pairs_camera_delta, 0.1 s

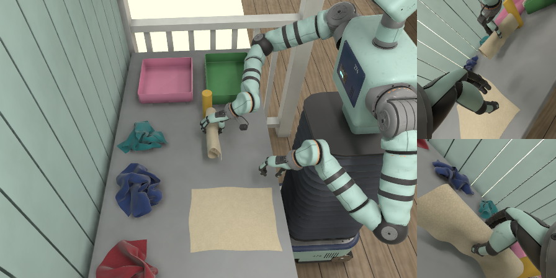R 10 -29 1301, -20 63 75, -98 -18 -12, 41, tips 13 10 105, 18 63 105, 4 65 106. L 219 119 1151, -6 63 78, 97 23 -10, 29, tips 12 -19 105, 18 -60 105, 3 -60 106. Base. Camera 1067, -2 -65 -76

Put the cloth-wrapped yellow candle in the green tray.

R: position x=+38 y=-23 z=-5 rotation rx=+0.5 ry=-1.2 rz=+0.4 grip=-15 thumb thumb_x=+1 thumb_y=+19 thumb_z=-3 index index_x=+0 index_y=-10 index_z=-2 middle middle_x=+0 middle_y=-8 middle_z=-2 | L: position x=+0 y=+0 z=+0 grip=-1 thumb thumb_x=+0 thumb_y=+0 thumb_z=+0 index index_x=+0 index_y=+0 index_z=+0 middle middle_x=+0 middle_y=+0 middle_z=+0 | base forward=+0 left=+0 turn_left=+0.0
